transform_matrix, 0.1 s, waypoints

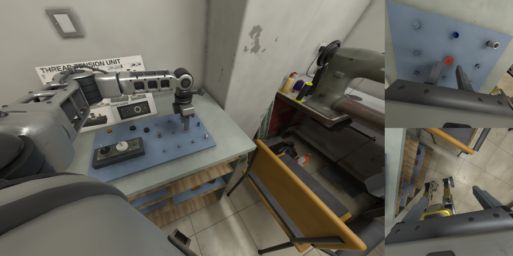R 282 -192 295, 0 0 -100, 0 -100 0, 110. L 470 286 57, -1 0 -100, -62 -78 0, 36. Base. Head 30 45. Camera 111 40 459, 61 35 -71, 50 -87 0
right matrix: 1.000 0.000 0.000 0.282 0.000 -1.000 -0.001 -0.192 0.000 0.001 -1.000 0.295; gripper: 0.110
left matrix: 0.784 -0.620 -0.005 0.470 -0.620 -0.784 0.000 0.286 -0.004 0.003 -1.000 0.057; gripper: 0.036
base: 0.000 0.000 0.000
head: 0.521 0.783

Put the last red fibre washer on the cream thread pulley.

right matrix: 1.000 0.000 -0.001 0.283 0.000 -1.000 0.000 -0.192 -0.001 0.000 -1.000 0.295
left matrix: 0.788 -0.616 0.002 0.475 -0.616 -0.788 0.003 0.283 0.000 -0.003 -1.000 0.053
head: 0.516 0.783
